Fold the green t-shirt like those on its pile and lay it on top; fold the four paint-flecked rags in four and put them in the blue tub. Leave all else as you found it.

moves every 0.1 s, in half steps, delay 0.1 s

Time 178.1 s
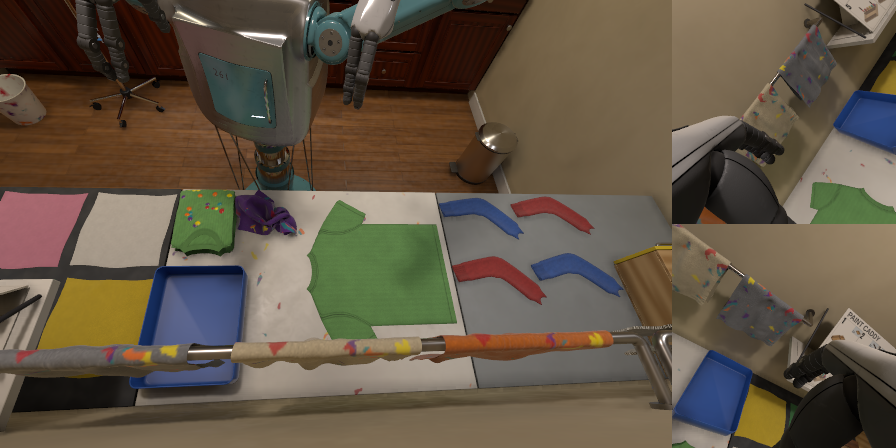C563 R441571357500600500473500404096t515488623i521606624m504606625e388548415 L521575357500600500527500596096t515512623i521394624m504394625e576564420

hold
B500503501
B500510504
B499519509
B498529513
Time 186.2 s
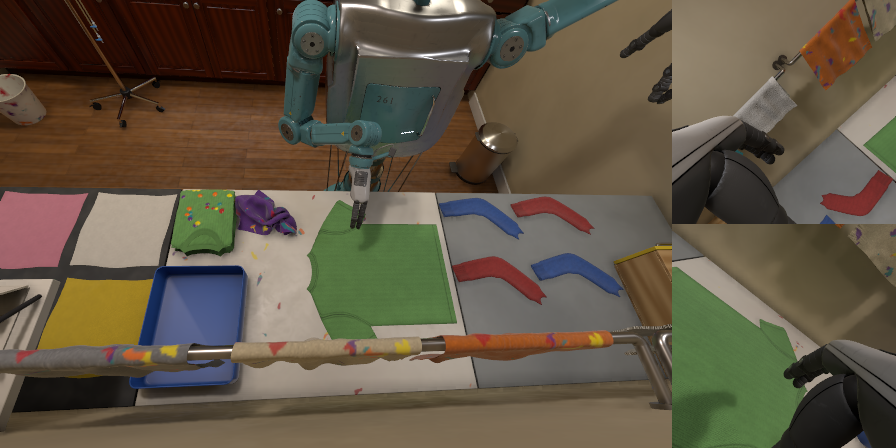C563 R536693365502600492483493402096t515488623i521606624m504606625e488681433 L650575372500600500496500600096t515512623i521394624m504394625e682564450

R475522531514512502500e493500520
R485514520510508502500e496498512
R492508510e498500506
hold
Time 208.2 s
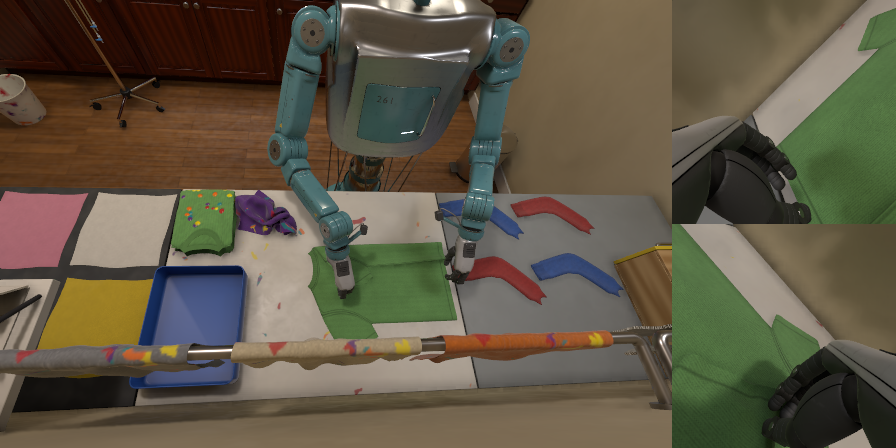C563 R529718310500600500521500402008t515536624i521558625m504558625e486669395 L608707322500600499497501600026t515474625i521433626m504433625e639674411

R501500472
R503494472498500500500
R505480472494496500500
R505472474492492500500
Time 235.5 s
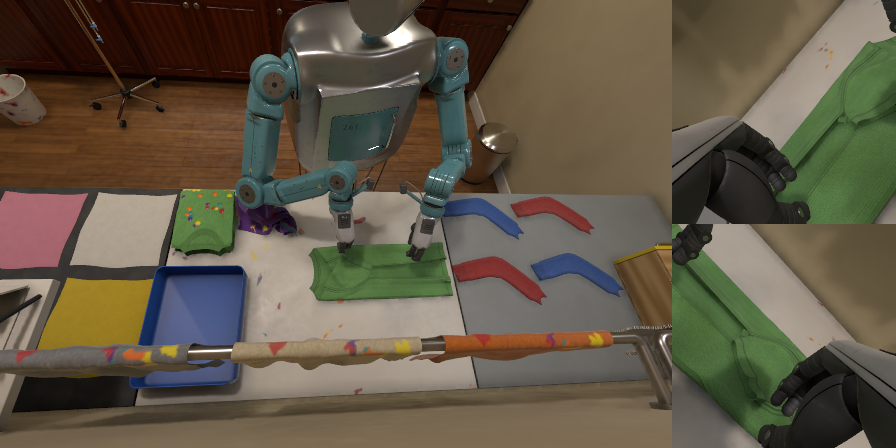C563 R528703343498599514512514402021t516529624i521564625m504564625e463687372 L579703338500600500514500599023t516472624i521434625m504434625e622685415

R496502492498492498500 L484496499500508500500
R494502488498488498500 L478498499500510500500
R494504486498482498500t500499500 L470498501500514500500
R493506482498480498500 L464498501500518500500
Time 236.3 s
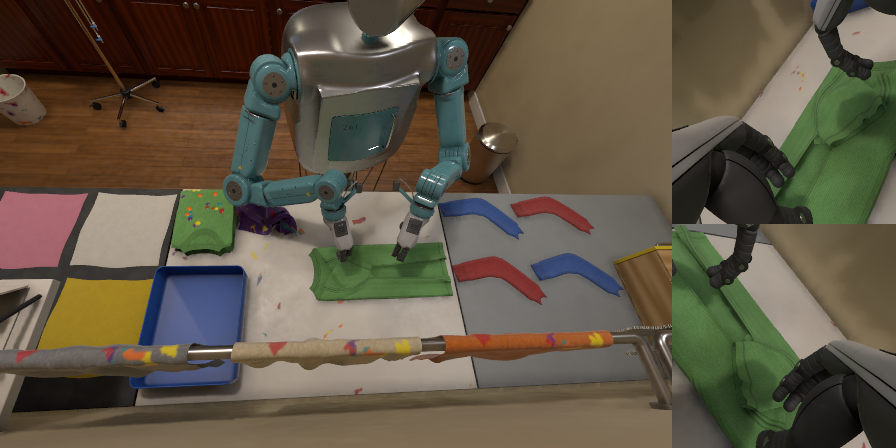C563 R525705336498599511536511407032t515524624i521570625m504570625e452683371 L567702337500600501535499594033t515477624i521430625m504429625e617684409

R489508470496466496500 L442506500500530500500
R487508468496464496500 L440506500500530500500
R487508468496464494500 L436506500500532500500
R487508466496464494500 L434508500502532500500
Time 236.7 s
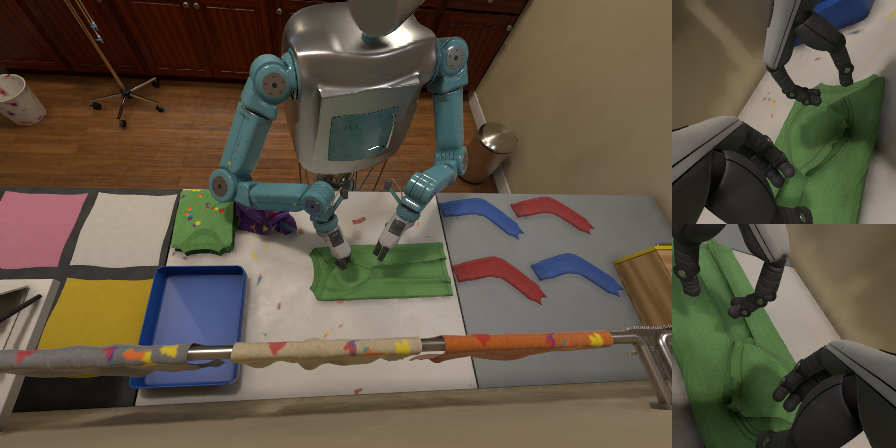C563 R523706330498600507558507419032t515524624i521570625m504570625e443678370 L555704337501600500554499584033t515477624i521430625m504429625e612683405

R485510465496462494500 L434508500502532500500
R485510463496462496500 L434508500500534500500
R485508463496462496500 L434510500500534500500
R487508466496462496500 L434510500500532500500
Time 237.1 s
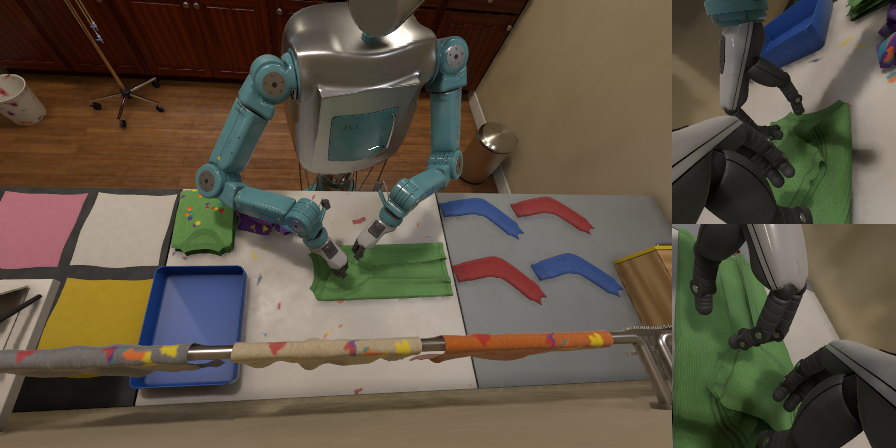C563 R520708322500600504578503437032t515524624i521570625m504570625e438673368 L541705337502600501573498569033t515477624i521430625m504429625e605681399

R487508466496464494500 L436510500500532500500
R487510468496464496500 L438510502500532500500e469476469
R487508468496466496500 L440510500502530500500e477468465
R489508470496468496500 L444510500502528500500e477466463
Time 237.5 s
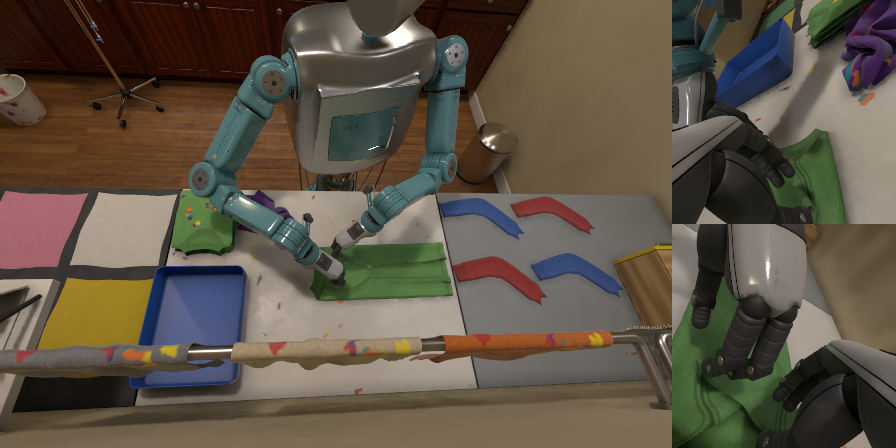C563 R517710315502600502592499460032t515524624i521570625m504570625e438670365 L527707338503600501587497550033t515477624i521430625m504429625e599676392

R489506472496470496500 L448510500500526500500e477466467
R491506476496472496500 L452512500500524500500e475466471
R491506478496474496500 L456510501500522500500e475468475
R493506480496478498500 L462510501500518500500e475472477
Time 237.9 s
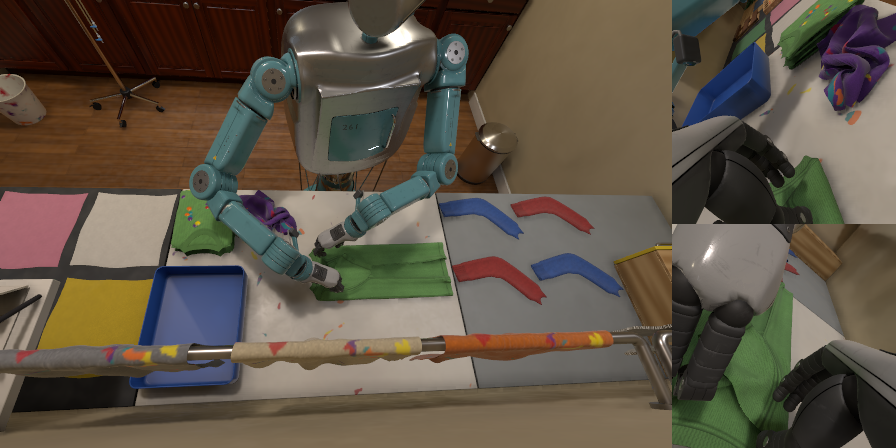C563 R515711309506600501598495480032t515524624i521570625m504570625e440669362 L516710338503600501594496533033t515477624i521429625m504429625e593669386

R493504482498482498500 L468510499500516500500e479476483
R494504486498486498500 L474510499500512500500e480480487
R496502490498490500500 L482508501500508502500e484486491
R498502494498494500500 L490506502500506500500e492490496
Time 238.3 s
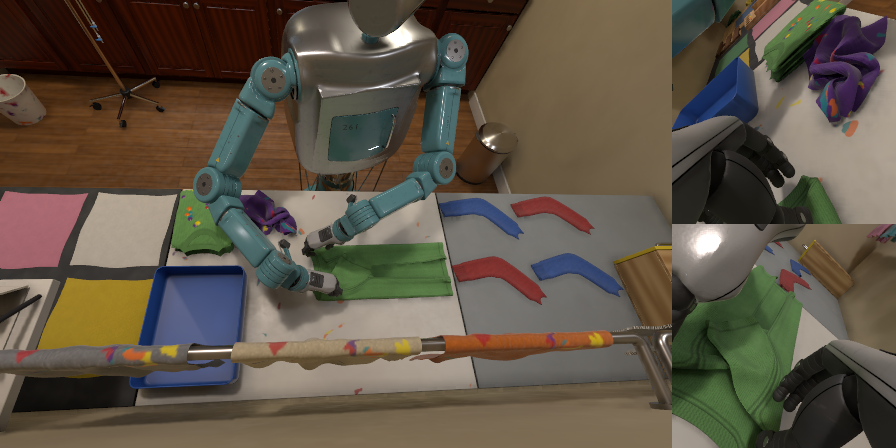C563 R514712306507600500599493493032t515524624i521570625m504570625e443668360 L510712338504600501597496523033t515477624i521429625m504429625e589664383

R500502498500496500500 L496502500e496494496
L498502500
hold
hold
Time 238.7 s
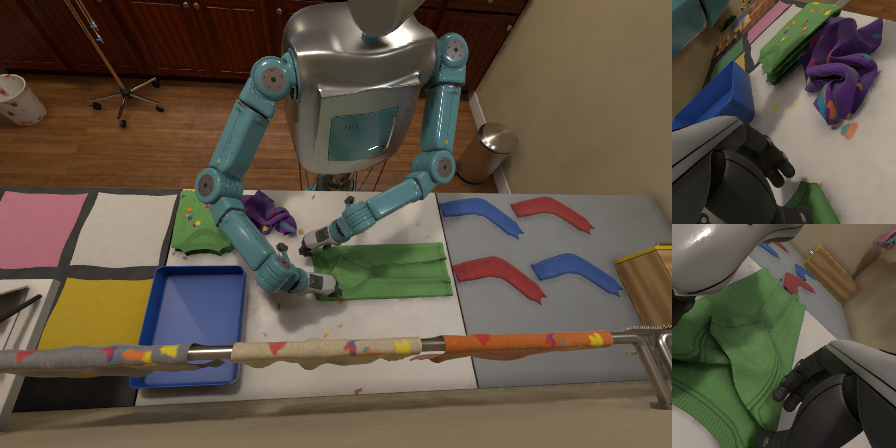C563 R514713305507600500600493495032t515524624i521570625m504570625e443668360 L509713338504600500598496521033t515477624i521430625m504429625e588664383

R498504500 L500504500
R498510500 L500510500e502496498
R498518500 L500518500e502494496
R498522498 L500522498e500496498
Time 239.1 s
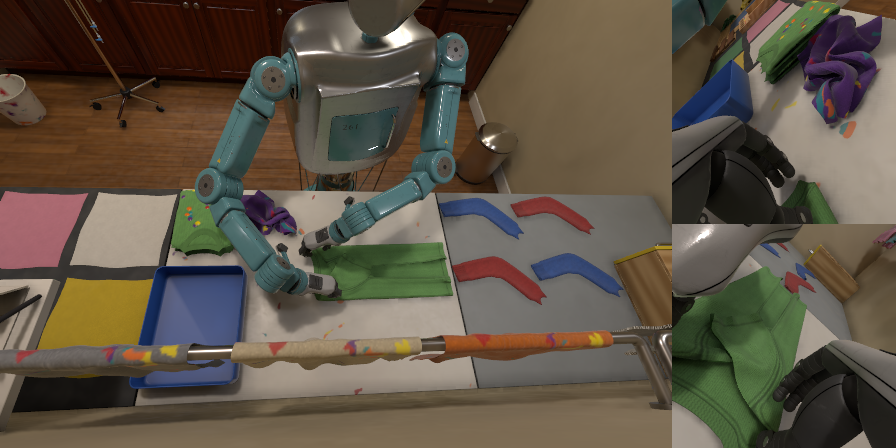C563 R514714305507600500600493495032t515524624i521570625m504570625e443668360 L509714338504600500598496521033t515477624i521429625m504429625e588663383

R498526498 L498526500e498500500
R498524498 L498524500e496498500
R496520500 L498518500e498498498
R498514500 L500514500e500496498
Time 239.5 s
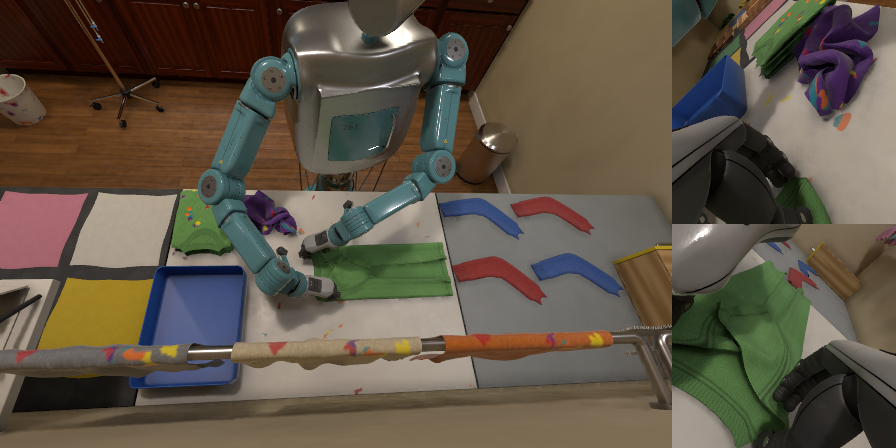C563 R513719305507600500600493495032t515524624i521570625m504570625e444670361 L509719338504600500598496521033t515477624i521430625m504429625e588663382

Le500498498
hold
hold
R502506498t500505500i500495500m500496500 L502504500t500496500i500505500m500505500
R504508498 L504506500e506494496
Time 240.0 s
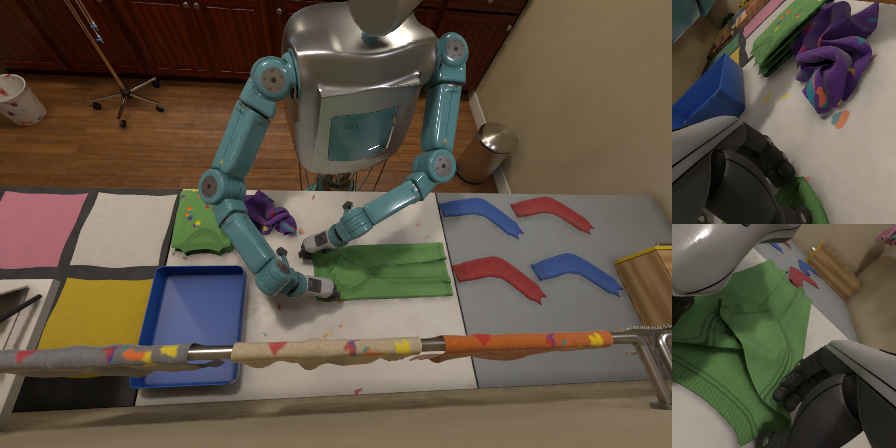C563 R513720305507600499600493495031t515523624i521570625m504570625e445670361 L509720338504600500598496521032t515477624i521430625m504430625e588662382

R506508500i500495500m500496500 L506506500m500505500e510490494
R508508500t500505500i500495500m500496500 L508506500t500496500i500505500m500505500e510492494
R508508500t500505500i500495500m500496501 L506506500i500505500m500505500
R508508500t500505500i500495500m500496501 L506506500t500497500i500505500m500505500
